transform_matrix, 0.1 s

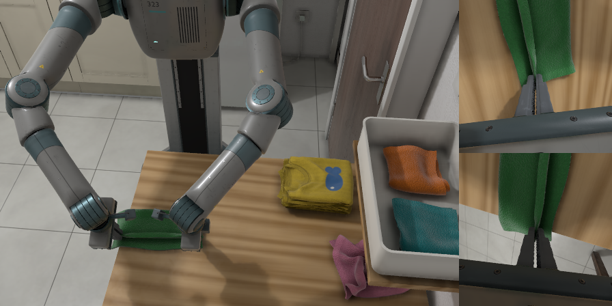R 649 -152 28, -36 2 -93, 93 -3 -36, 6. L 652 79 27, -36 1 -93, -93 3 36, 4. Base. Camera 1388 198 1184, -68 -2 -74, -2 100 -1
right matrix: 0.035 0.933 -0.358 0.649 0.999 -0.030 0.020 -0.152 0.008 -0.358 -0.934 0.028; gripper: 0.006
left matrix: -0.032 -0.933 -0.359 0.652 -0.999 0.032 0.007 0.079 0.005 0.359 -0.933 0.027; gripper: 0.004
base: 0.000 0.000 0.000

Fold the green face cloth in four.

right matrix: 0.035 0.933 -0.358 0.649 0.999 -0.030 0.021 -0.151 0.009 -0.358 -0.934 0.029; gripper: 0.010
left matrix: -0.032 -0.932 -0.361 0.652 -0.999 0.031 0.007 0.079 0.004 0.362 -0.932 0.027; gripper: 0.014
